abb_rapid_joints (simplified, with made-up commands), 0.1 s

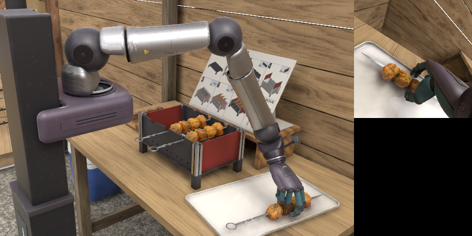R joints 36 84 14 68 97 -48 -46, 520 -351 26, -1 0 -100, -17 -98 1, 50, tips 15 14 124, 24 79 125, 6 79 125, -10 40 66, -21 39 60. Torso joints 856. Base. Camera -339 -896 686, 57 73 -37, 79 -61 2
MoveAbsJ [35.7,83.5,14.2,67.9,97.1,-47.5,-45.8], v10, fine, tool0;
g_MoveTo 50.1;
Set_thumb [14.9,14.1,124.5];
Set_index [23.8,78.9,125.4];
Set_middle [6.4,79.4,125.1];
Set_ring [-9.9,40.3,66.1];
Set_little [-21.1,38.9,59.6];
Set_torso [856.0];
Set_base [0.0,0.0,0.0];

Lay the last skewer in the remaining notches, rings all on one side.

MoveAbsJ [35.7,83.5,14.2,67.9,97.0,-47.5,-45.7], v10, fine, tool0;
g_MoveTo 43.9;
Set_thumb [14.9,19.1,124.5];
Set_index [23.8,73.9,125.4];
Set_middle [6.4,74.4,125.1];
Set_ring [-9.9,40.4,66.2];
Set_little [-20.9,38.8,59.6];
Set_base [0.0,0.2,0.0];
